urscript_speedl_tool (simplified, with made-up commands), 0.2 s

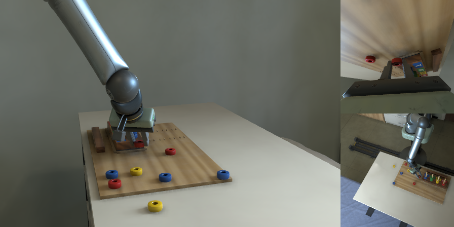R -92 322 988, 10 80 60, -99 0 17, 28. Base. Camera 371, 0 24 97, 100 2 0

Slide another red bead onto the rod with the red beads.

speedl(in_tool([-0.101, 0.148, -0.066, 0.57, -0.01, 0.75]), a=5)
rq_move(255)
set_base([0.000, 0.000, 0.00])
